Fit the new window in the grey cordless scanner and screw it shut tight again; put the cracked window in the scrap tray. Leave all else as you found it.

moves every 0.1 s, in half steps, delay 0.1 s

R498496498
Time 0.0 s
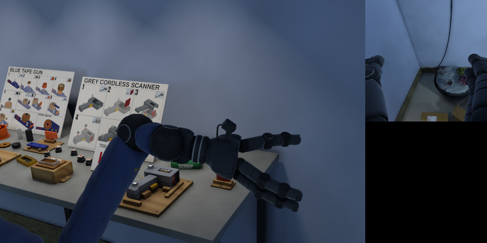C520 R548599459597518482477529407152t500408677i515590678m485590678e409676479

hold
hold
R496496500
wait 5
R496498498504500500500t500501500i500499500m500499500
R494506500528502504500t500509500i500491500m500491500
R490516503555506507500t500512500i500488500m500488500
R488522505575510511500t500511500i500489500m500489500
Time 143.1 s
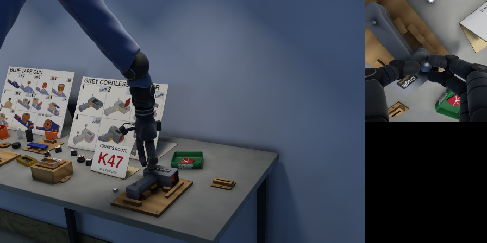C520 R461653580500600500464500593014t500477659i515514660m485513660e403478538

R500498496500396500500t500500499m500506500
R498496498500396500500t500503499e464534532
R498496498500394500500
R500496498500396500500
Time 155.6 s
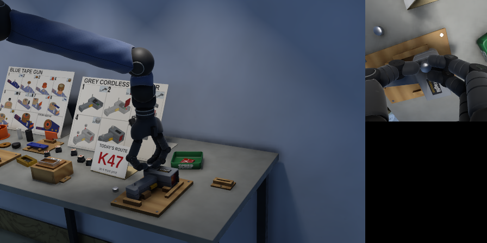C520 R461654580500600500577500564011t500478659i515510660m485511660e361527565

R500498496502530500500t500506498i500499498m500498498
R500498496502558500500t500508497i500497497m500495497
R498496498500586500500e516476495
R498496500500600498500i500496498
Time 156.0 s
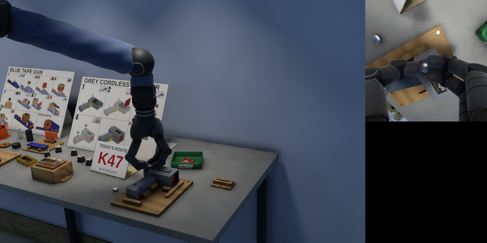C520 R462654580500600501590500545007t500481658i515509659m485510659e362524564

R498496498500602500500t500506497i500496498m500495497e519468491
R498496498500602500500
R498496498500602500500t500507497i500494498m500493497e525466488
R498496498500602498500
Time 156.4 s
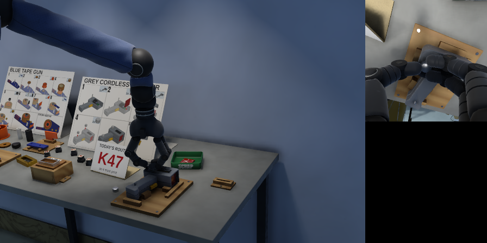C520 R462654580500600500596500472005t500482657i515509659m485510659e365516562

R498496498500602498500e525468488
R496496498500602498500
R498496498502602500500
R498496498502602500500e535468486
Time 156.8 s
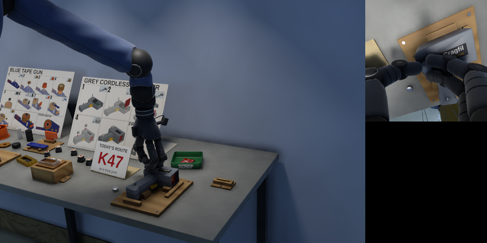C520 R462654580501600499551499414005t500482658i515508659m485510660e369508559

R498496498500604500500t500508497i500493497m500492496
R498496498500602498500e535468484
R498496498500602498500
R498496498500602498500
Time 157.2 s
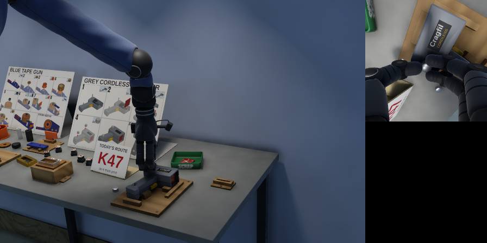C520 R462654580501600499478499402004t500482658i515508660m485510660e376500555

R498496498500602500500e543472483
R498498498502602500500
R498498498502602498500e547472481
R498496498500604498500
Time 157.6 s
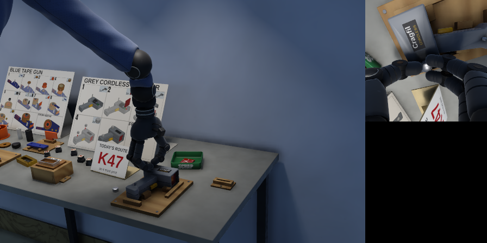C520 R462654580500600499418500443004t500482658i515508660m485510661e383492550

R498496500500604500500
R498498500500606500500
R498498498500608500500m500491495e556478474
R498496498500608500500
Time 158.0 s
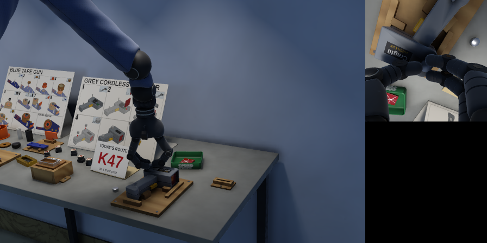C520 R462654580500600499401500517004t500482658i515507660m485510661e392485545

R498496498500608500500
R498498500500608498500i500497498m500489493e558484474
R496500500500606498500t500505498i500500501m500490494
R496500500502598500500i500501501m500493496
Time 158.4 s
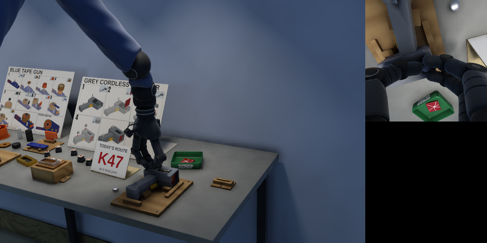C520 R462653580500600499443500582002t500483658i515503657m485511661e403479538

R496500500502562500500
R498500500500522500500t500506498m500492496
R496500500
Rt500504499i500504502m500493497
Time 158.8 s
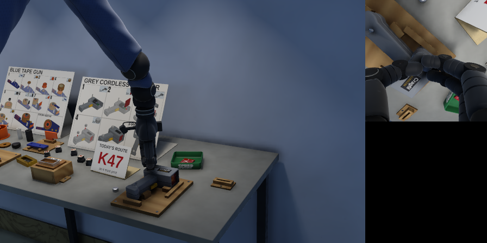C520 R462653580500600500486500599001t500483657i515502657m485511661e409476534

Rt500502500m500496498
R498498498t500501500i500501501m500499500
R498496498500500500500t500499500i500501500m500501500
Rt500497500i500503500m500502500
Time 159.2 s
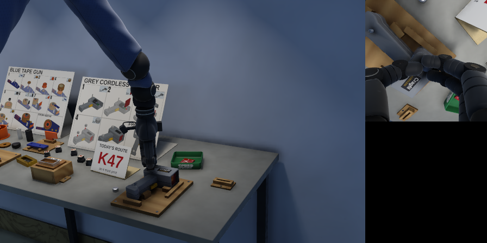C520 R462653580500600500486500599001t500483657i515502657m485512662e410476534

R498496498t500496500i500504500m500504500
Rt500495500i500507501m500506500
Rt500492501i500521503m500514500
Rt500495501i500524503m500513499
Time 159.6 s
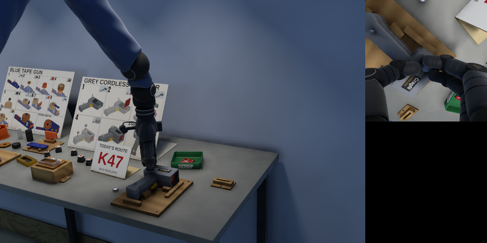C520 R462653580500600500487500599010t500478657i515506657m485515661e409476534

Rt500498501i500516502m500507499
Ri500505501m500501499
hold
hold
Rm500499500
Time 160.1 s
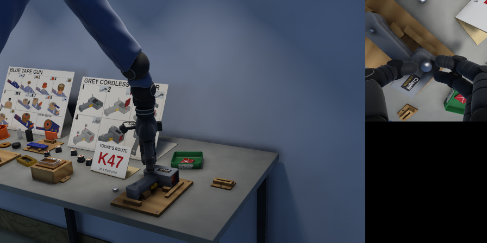C520 R462653580500600500486500599026t500475659i515523660m485524660e409476534

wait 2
R498492498500498500500t500499500i500501500m500501500
R498472498t500498500i500503500m500502500
R494452496500490500500
R480446493500458500500
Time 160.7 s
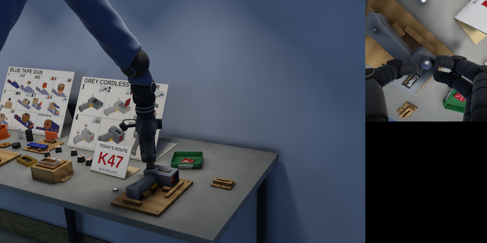C520 R462650580500600500485500599028t500474659i515525660m485524660e409475533

R467456490500424500500e444488504
R459474489500404500500e439502516
R459490489500400500500e438512526
R459498489500398500500e438520530
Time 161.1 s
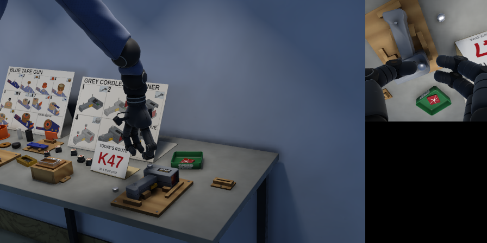C520 R455642578500600500434500576030t500473659i515526660m485525660e397470532

R457498489500398500500e438522528
R457496487500398500500e437522524
R457496489500398500500e439524522
R457498487500400500500
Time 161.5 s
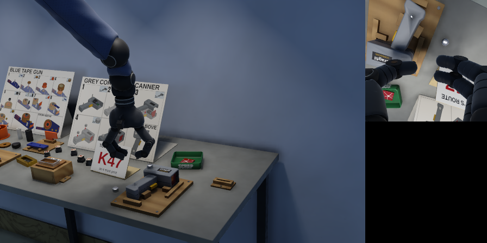C520 R446642576500600500401500510030t500473659i515526660m485525660e381473536

R457498487498398502500
R457504489498398500500e445530522
R459514489500400500500
R463538488500410502500
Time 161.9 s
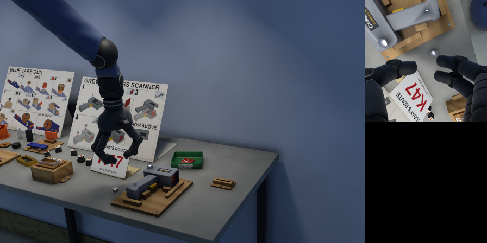C520 R437644574501600499420500440030t500473659i515526660m485525660e366477539

R469560490500428502500
R482566493500458500500e477576550
R494554496e477574546
R498528496e488550529
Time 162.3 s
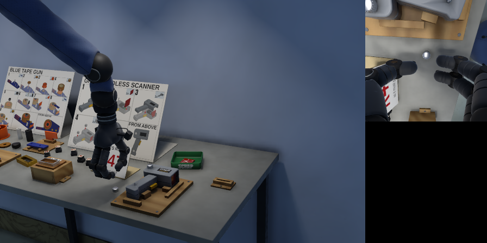C520 R432656573500600499453499412030t500473659i515526660m485525660e358489547

R500506496
hold
hold
R500514498
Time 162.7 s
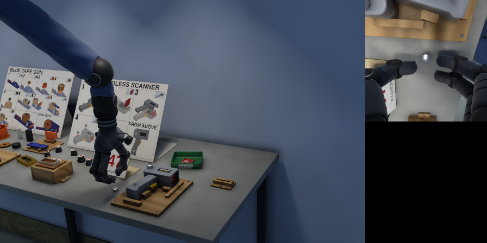C520 R432658572500600499453500412030t500473659i515526660m485525660e355495550

R500532498e498548528
R500542498e486568535
R500540498e492562531
R498532496e505544522
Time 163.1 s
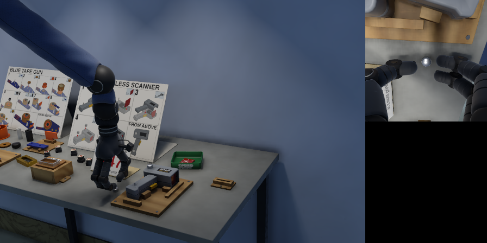C520 R432665573500600499453499412030t500473659i515526660m485525660e354502554

R500520496e511524513
R500510496e511516509
Re506512506
hold
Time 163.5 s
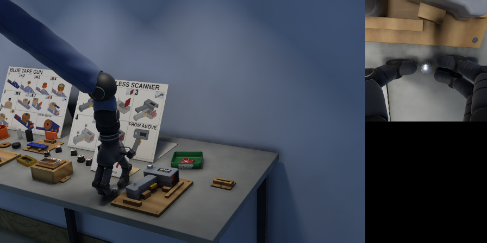C520 R433670572500600499453499412030t500473659i515526660m485525660e354507557

hold
R498496498t500505500i500496500m500496500
R498498498t500506500m500495500
Ri500495500m500495500
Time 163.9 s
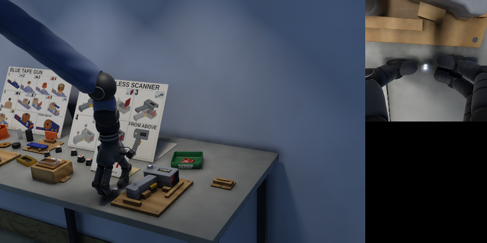C520 R433670572500600499453500412026t500475659i515525660m485524660e354508557

Rt500503500i500495500m500495500
Rt500502500i500495500m500495500
Rt500502500i500495500m500495500
Rt500503500i500495500m500495500
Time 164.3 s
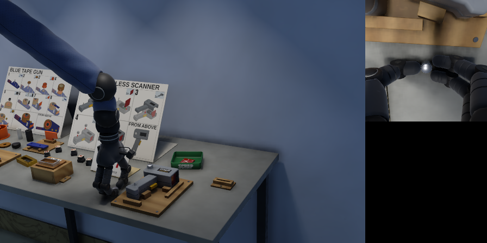C520 R433670572500600499453500412016t500480659i515519660m485518660e354508557

Rt500504500i500495500m500495500
Rt500504500i500495500m500495500
Rt500501500i500495500m500495500
Rt500500499i500500499m500499499
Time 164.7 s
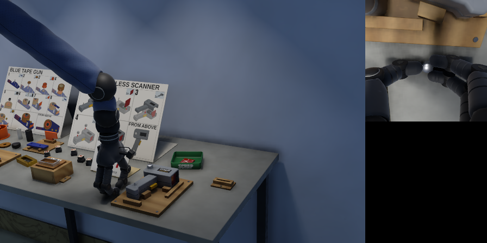C520 R433670572500600499453500412008t500483659i515514660m485513661e354508557

R498496496t500502498i500499499m500498498
R498480498t500505497i500498499m500497498
R498458498i500497499m500497498
R498430498500498500500t500506497i500496498m500496498
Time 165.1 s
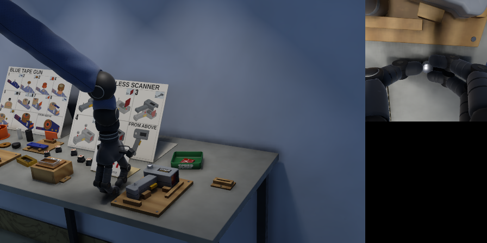C520 R432668572500600499453500412007t500483658i515513660m485513660e353507556

R500410496500494502500t500505498m500495498
R507408492500470502500e494450472
R515418487500444500500e495464478
R519444483500424500500e495488492
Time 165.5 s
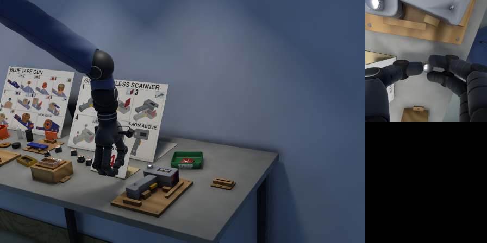C520 R433650571500600500466500406006t500484658i515513659m485512660e350496550

R521466481498412500500e500510506
R523484479498406500500e505522514
R523492479498406502500e507530520
R523496477500406502500e509534521
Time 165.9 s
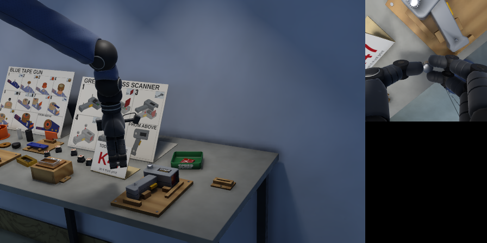C520 R438644568500600499530499405006t500484658i515513659m485512660e348495549

R523496479500406500500e511528517
R521498479500406500500
R521498479500406500500
R521498479500408502500e513530519
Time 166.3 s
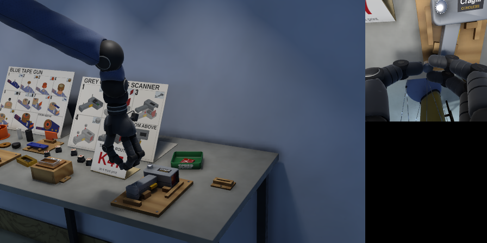C520 R443644563500600499584499446006t500484658i515513659m485512660e349501552

R523496479500408502500e517528519
R523496477500408500500e515526517
R521496477500406500500e513528517
R521498477500406500500e517530517
